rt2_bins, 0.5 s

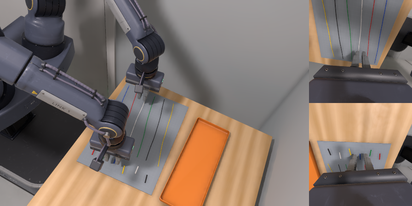R 544 -148 44, 0 0 -100, -98 -19 0, 22. L 517 91 59, -1 0 -100, -99 -15 1, 8. Camera 727 -436 818, -17 56 -81, 89 44 11

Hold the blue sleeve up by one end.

0 129 128 128 129 128 124 204 128 128 127 127 128 132 235
